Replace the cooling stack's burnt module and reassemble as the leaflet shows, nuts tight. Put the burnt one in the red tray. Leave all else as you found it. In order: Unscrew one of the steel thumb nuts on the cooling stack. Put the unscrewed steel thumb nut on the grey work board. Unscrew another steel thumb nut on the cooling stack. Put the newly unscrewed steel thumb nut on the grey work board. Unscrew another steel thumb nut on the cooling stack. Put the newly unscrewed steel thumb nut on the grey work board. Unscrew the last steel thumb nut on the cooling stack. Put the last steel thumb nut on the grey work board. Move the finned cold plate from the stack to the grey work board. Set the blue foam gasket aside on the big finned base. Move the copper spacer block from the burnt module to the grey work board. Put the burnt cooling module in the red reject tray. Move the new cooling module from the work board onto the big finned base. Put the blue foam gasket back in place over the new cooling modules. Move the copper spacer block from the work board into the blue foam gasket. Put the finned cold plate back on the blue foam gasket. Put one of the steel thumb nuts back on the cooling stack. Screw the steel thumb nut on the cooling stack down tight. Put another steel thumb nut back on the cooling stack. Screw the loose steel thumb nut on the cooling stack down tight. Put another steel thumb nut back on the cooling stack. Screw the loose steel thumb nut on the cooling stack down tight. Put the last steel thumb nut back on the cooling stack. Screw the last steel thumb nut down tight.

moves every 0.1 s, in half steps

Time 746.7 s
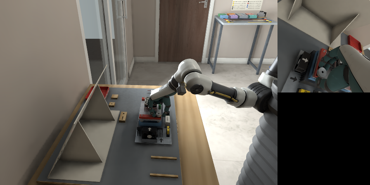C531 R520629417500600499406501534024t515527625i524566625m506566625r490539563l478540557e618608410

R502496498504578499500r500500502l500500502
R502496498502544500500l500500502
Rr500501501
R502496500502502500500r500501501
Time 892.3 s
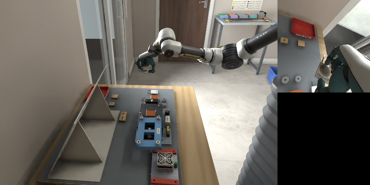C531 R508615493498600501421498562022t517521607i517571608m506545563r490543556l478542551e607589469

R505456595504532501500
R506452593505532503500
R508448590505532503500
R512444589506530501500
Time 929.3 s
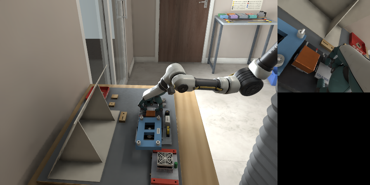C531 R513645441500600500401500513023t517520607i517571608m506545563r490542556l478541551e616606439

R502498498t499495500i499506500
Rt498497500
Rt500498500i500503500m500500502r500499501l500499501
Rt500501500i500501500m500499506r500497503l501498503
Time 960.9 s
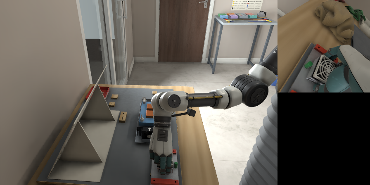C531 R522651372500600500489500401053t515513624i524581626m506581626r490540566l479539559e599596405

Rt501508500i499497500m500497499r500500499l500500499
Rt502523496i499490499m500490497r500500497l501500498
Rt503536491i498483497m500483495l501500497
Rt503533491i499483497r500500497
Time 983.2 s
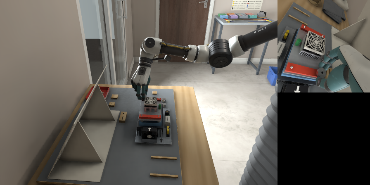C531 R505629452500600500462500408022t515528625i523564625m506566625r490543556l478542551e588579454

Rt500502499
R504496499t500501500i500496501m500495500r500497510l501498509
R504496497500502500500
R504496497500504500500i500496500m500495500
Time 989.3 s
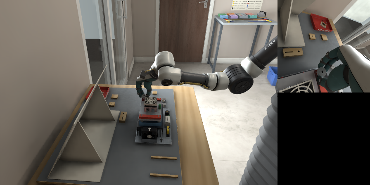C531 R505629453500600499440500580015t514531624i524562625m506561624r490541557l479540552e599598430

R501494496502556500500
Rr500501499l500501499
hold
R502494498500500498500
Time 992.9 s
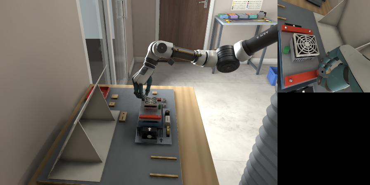C531 R505629453501600501423501436016t514531624i523562625m506562625r490540563l479539557e600589459

R503496495500598502500t503513496m500494498
R501496496500600500500t503514496i499493498r500500497
R501496496500602500500r500500497l500500498
R501496496502608502500l500500498
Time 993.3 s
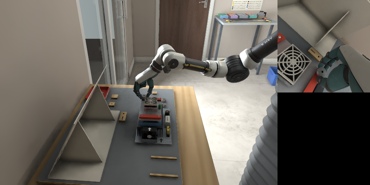C531 R505629453501600499400501502016t513531624i524562625m506562625r491540560l479539554e607598450

R501496496502608502500r500501497l500500498
R501496496502610500500
R499496496502608500500
R499496496502608500500t504513496r499501499l500501499
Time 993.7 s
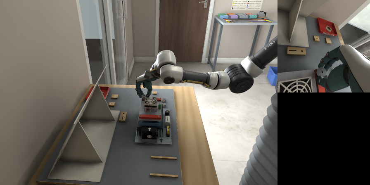C531 R505629452500600499423500564016t513531624i524562625m506562625r491541557l479539552e602599433

R501494496502584500500
R502494498502544500500
Rr500501499l500501499
R502494498
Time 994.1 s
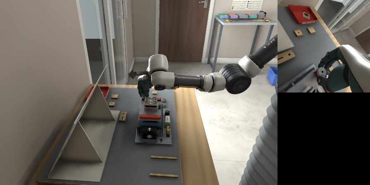C531 R505629452499600500462500593016t514531624i524562625m506562625r490541557l479540552e595595426

hold
Rt502507499i499496499m500497499
R500494498500496500500t499500500i500499500m500499500l500499501
R500496498500472500500t500498500i500502500m500502500r500499500
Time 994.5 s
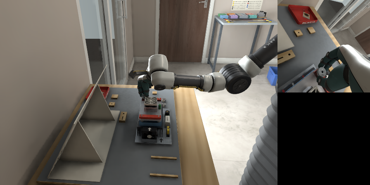C531 R505629452500600500461500592017t513530624i524562626m506562625r490542556l478541551e595595426

R502496498500434498500t500497500i500503500m500503500
R504496499500404500500
R504496501500394500500t500499500
R504496499500392500500
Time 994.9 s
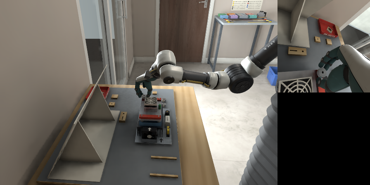C531 R505629452500600500422500562022t513528624i524565626m506565625r490541556l478540552e604600437

R502496500498392500500t501500500i500501500m500501500r500500503l501499503
R502496498498392500500r500499503
R502496498498396500500r500499507
R502496498498398500500t501500500l500500505
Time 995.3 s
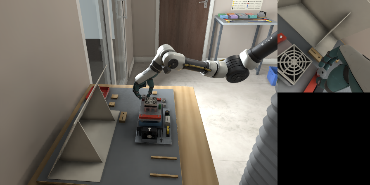C531 R505629452501600501402501481023t514528624i524566626m506566625r490540560l479539554e606596453

R502496500498402500500
R502496500498406500500r500500502
R502496500498410500500r500500502
R502494500498414500500l501500501
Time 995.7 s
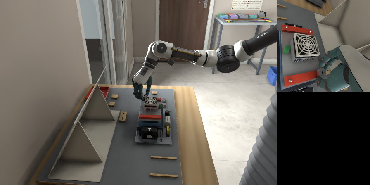C531 R505629452500600501436501423023t515528624i524566626m506566625r490540564l478539559e596586458

R504494497498434500500
R503494495498468500500
R505496497500490500500
hold
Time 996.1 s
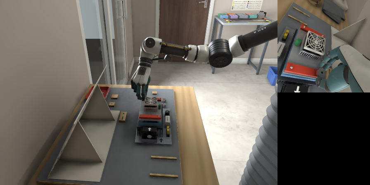C531 R505629452500600500462500408024t515527624i524566626m506566625r490540566l479539559e588579454

hold
R502496500500504500500t500505500i500494500m500495500
hold
R504496497502506500500t500501500m500495500
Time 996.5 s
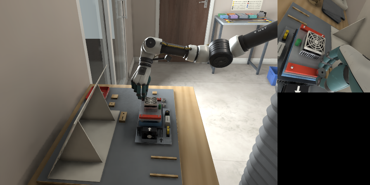C531 R505629452500600500460500408018t515529625i524562626m506563625r490540566l479539559e588579455

R504496497502512500500t500504499i500499499m500500499
R504496499500538500500t501510497i499497498m500498498r500501498l500500498
R504496499500568500500t501516495i499496498m500496497r500500497
R504496497500588500500i499495498l500500497
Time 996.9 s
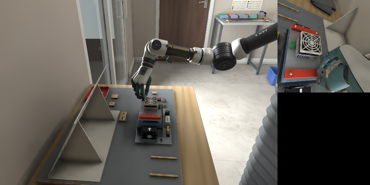C531 R505629453501600501438501422016t515531624i524561625m506562625r490540564l479539558e596585458

R504496497500596502500t502513496i499494498m500494498r500500497
R502496498500598502500r500500497l501501498
R501496496500598500500i499493498m499493498l501501498
R501496496500602500500t503512497r500500497l501501498
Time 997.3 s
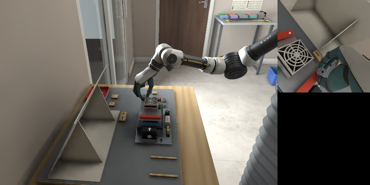C531 R505629452501600500402500480015t514532624i524561625m506563625r491540561l479540555e607596454

R502496498500606500500
R502496498502606500500r499501497l500500498
R502496498502608500500
R502496498502608500500l500500498
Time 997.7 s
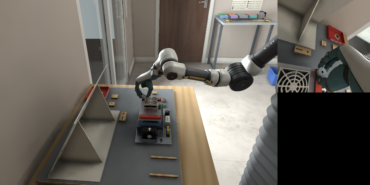C531 R505629452500600499411500545015t514532624i524561625m506561625r490541558l479540553e605600438

R502496498502610498500
R502494498502592498500r500501499l500501499
R502494498502552498500
hold
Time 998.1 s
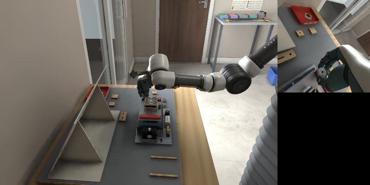C531 R505629452499600500459500591015t514531624i524561625m505561625r490541557l479541552e595595426

Rr500502499l500501499
R504494497502500500500t503511497i498495499m501496498
Rt503508498i499496499m501497499
hold
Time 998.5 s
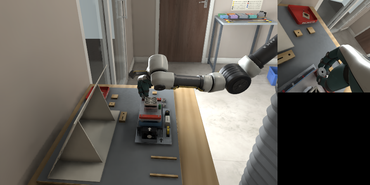C531 R505629452500600501462499593015t515531624i524561625m506562625r490543556l478542551e595595426

Rt502505499i499497499m500498499
R502496498500498500500t500501500i500499500m499499500
R502496498500480500500t500498500i500502500m499501500
R502496500500440498500t500497500i500503500m500503500
R502496500498408498500
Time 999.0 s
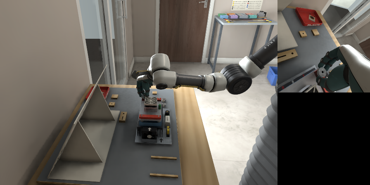C531 R505629452500600500452500588018t515530624i524563626m505564626r490543556l478542551e598597429

R504496499498396500500
R504498499500392502500
R504498499500392502500i500501500r500498504l500498503
R502496498498392500500r500499503l500499503
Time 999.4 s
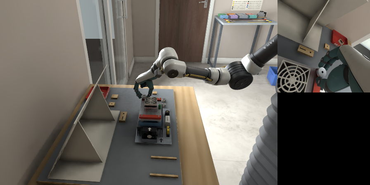C531 R505629452500600501405500532022t515528624i524565625m506566625r490543556l478542551e607600445

R502496498498394500500r500498507l501498506
R502496498498396500500r500500504l500499504
R502496500498400500500r500500504
R502494500498404500500r500500502l500500502
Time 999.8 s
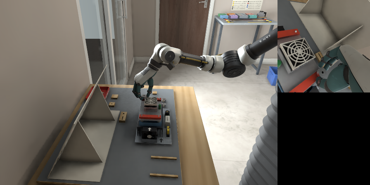C531 R505629452500600501413501451023t515528624i524566625m506566625r490541563l478540557e604592458

R502494500498408500500r500500502
R502496498498414498500l501500502
R502494498498428498500r500500502
R503494495498458500500r500499501
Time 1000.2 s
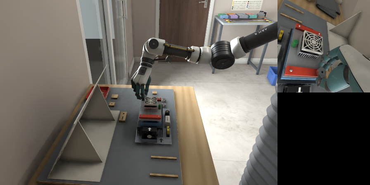C531 R505629453500600500456500410023t515528624i524566626m506566625r490541565l479540559e589580455

Rr500499501l500499501
hold
hold
hold
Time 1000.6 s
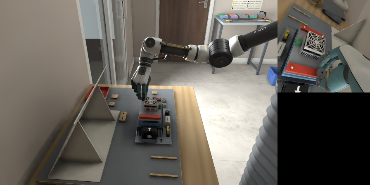C531 R505629452500600500462500408023t515528624i524566625m506566625r490540566l478539560e588579454

R502496498502502500500t500503500i500496500m500496500
R502496498502504500500t500505500i500495500m500495500
R504496497500506500500i500494500m500495500
R504496499500512500500t500503499i499499499m500500499
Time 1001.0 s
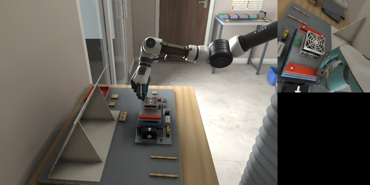C531 R505629452500600501460501408018t515529625i524562626m506562625r490540566l478539560e588580455

R504498499500540500500t501508497i499498498m500498498r500500498l501501498
R504498499500570500500t502513496i499496498m500496497r500500497
R504496497500586502500t502511497l501501497
R504496497500592502500t502511497i499494498r500500497
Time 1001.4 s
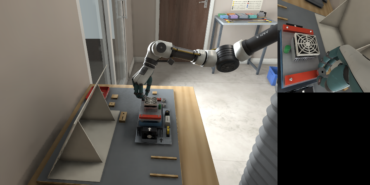C531 R505629453501600501425501434015t514532624i524562625m506562624r490540563l479540558e600588459

R501496496500596502500t502511497m500496498r500500497l500500498
R501496496500600500500m500495498l500500498
R501496496500604500500r500500497l500500498
R502496498502606500500
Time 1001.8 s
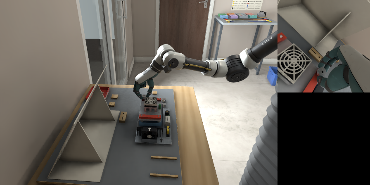C531 R505629452501600499400501499015t514532624i524562625m506562624r490540560l479540555e607598451

R502496498502606500500t503511497r500501497l500501498
R502496498502608500500
R502496498502608500500
R502496498502608500500r499501498l500501498
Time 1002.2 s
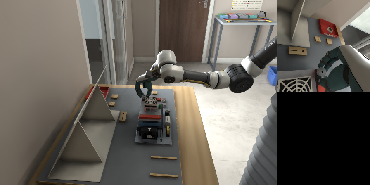C531 R505629452500600499421501562015t514532624i524562625m506562624r490541558l479541553e602599433

R502494498504590499500
R502494498504552497500
R502494498
Rt503511497r500501499
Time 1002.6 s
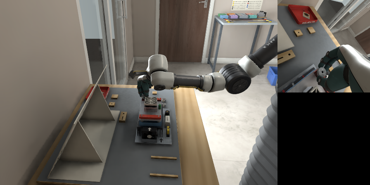C531 R505629452500600500462500593015t514532624i524562625m506561624r490542556l478542551e595595426

R502494498500500500500
hold
hold
R502494498500498500500t502507498i499496499m500497499
R502494498500490500500t500501500i500499500m500499500
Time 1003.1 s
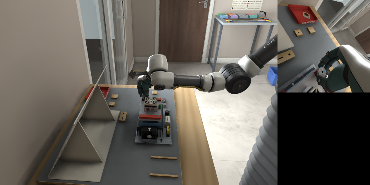C531 R505629452500600500462500592015t515532624i524562625m506562624r490543556l478542551e595595426

R502496500500454500500t500498500i500502500m500502500
R502496500500416500500
R504496499500396500500
R504496499500392500500
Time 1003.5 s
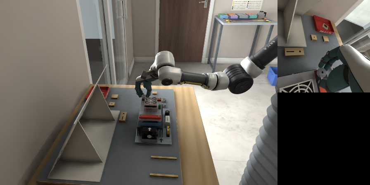C531 R505629452501600500422500563020t515529624i524564625m506564624r490543556l478542551e603600434

R502498500500390500500
R502498498498390500500
R504496497498394500500
R504496499498398500500
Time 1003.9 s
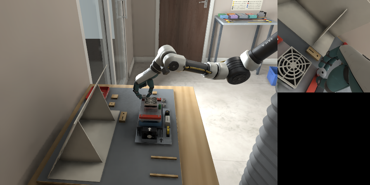C531 R505629452501600501401501490020t515529624i524564625m506564624r490543556l478542551e607597452

R502496500498402500500
R502496500498402500500
R502496498498408498500
R502496498498414498500
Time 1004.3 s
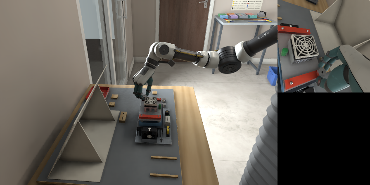C531 R505629452500600501430501429020t515529624i524564625m506564624r490543556l478542551e598588458

R502496498498422498500
R504496497498450500500
R503494495
R506496499500496500500
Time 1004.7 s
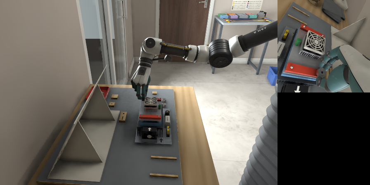C531 R505629452500600500461500408020t515528624i524564625m506564624r490543556l478542551e588579454

hold
Rt500502500
Rt500505501i500497501m500497501r500498511l501497508
R501496496502502500500
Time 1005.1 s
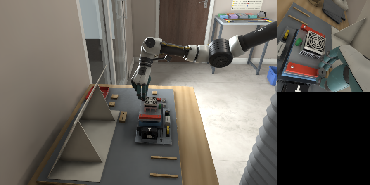C531 R505629453500600500461500408019t515529624i524564625m506563625r490542557l478541552e588579454

R503494495502504500500t500499500i500496500m500496500
R504496497500506500500t501505498i499499499m500500499r500500502l500500502
R502496500500510500500t502512496i499498498m500498498r500500498l500501499
R502496500500538500500t502513497i499499499r500500497l501500497
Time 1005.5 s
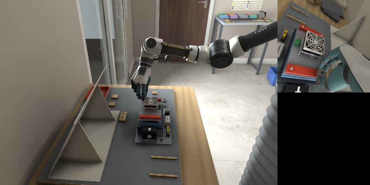C531 R505629452500600500457501410017t514530624i524562625m506562624r490540565l479539559e589580455

R504496497500570500500i499497499r500500497l501501497
R505496497500588502500t501512497i499496499m500498499r500500497
R503496495500594502500t502513496i499494499m500497499r500500497l501500498
R503496493500598502500t503513496i499493498m500495498r500500497l500500498
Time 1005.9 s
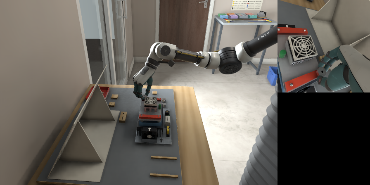C531 R505629453501600501420501440015t513532624i523563625m506562624r490540562l479540556e603591458

R501496494500602502500t504513496r500500497l500500498
R501496496500604500500l500500498
R501496496500606500500t505514496r500501497l500501498
R501496496502606500500
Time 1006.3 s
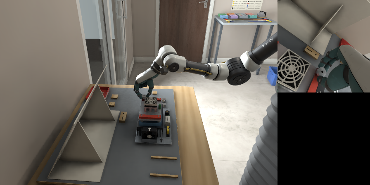C531 R505629453501600499401501517015t513532624i523562625m506562624r490540559l479540553e607599447

R501496496502610500500
R499496496502608500500m499495499r500501499l500501499
R499496496504606499500
R499494496504592499500
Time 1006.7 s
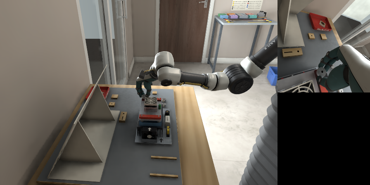C531 R505629452500600499434501575015t514532624i523562625m506561624r490541557l478541552e599598430

R499494496502552500500r499501499l500501499
R502494498502518500500
hold
hold
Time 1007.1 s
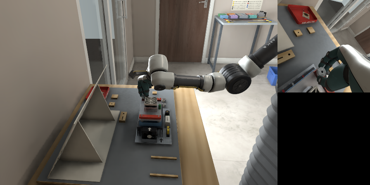C531 R505629452500600500462500593015t514532624i523563625m506561625r490542556l478542551e595595426

R500494498500498500500t502508498i500496499m500497499
R500496498500490500500t500501500i500499500m500499500
R500496498500454500500t500498500i500502500m500502500
R502496498500416500500t500497500i500503500m500503500
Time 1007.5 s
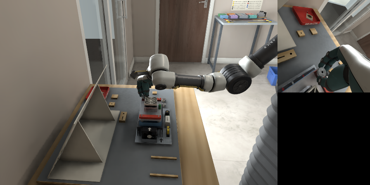C531 R505629452500600501450500587017t513530625i524563625m505562625r490542556l478542551e597596428

R504496499500396500500
R504496499498392500500i500501500m500501500
R502496500498392500500i500499500
R502496500500392500500
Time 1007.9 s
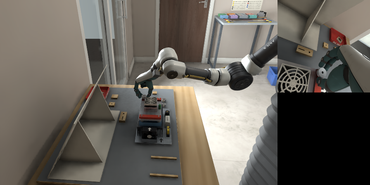C531 R505629452500600501404500528021t513528624i524565625m505564625r490542556l478542551e606600443

R504496499500394500500m500501500r500499502l500499501
R504496497498398500500t501500500i500501500
R502496498498400498500i500501500
R502496500498404498500r500500502l500500501
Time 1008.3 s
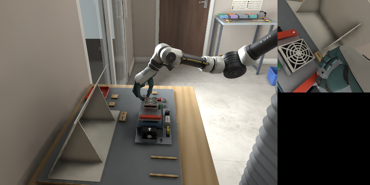C531 R505629452500600501410501456022t514528624i524565625m505565625r490541558l478541552e604593457

R502496500498408498500l501500501
R502496500498414500500r500500502l500500502
R502494498498422500500r500500502l501498505
R504494497498448500500
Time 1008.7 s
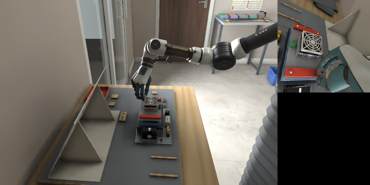C531 R505629453500600501453501412022t514528624i524565625m505565625r490541560l478541554e591582456

R503494495r500500502l501499503
Rr500500502
hold
R504496499r500499501
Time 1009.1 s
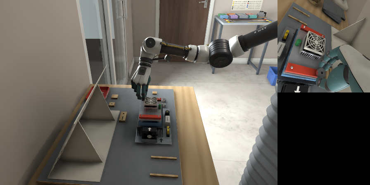C531 R505629452500600500461500408023t514527624i524565625m505565625r490541562l478540557e588579454

Rt501500500
Rt501501500i500496500m501496500r500499503l500499502
R502496498500502500500
R504496497500504500500i500496500m501496500
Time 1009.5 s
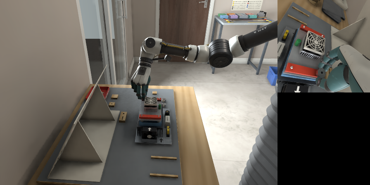C531 R505629452500600500460500408020t515527625i524562625m506562625r490540565l478539559e588579454

R504496499500506500500t500503499i500501500m500500499
R504496499502524500500t501508498i500499499m500499499r500500499l501501499
R504496499502556500500t501509498i499498499m500498499r500500497l501501497
R504496497500580500500t501506499i499498500m500499500
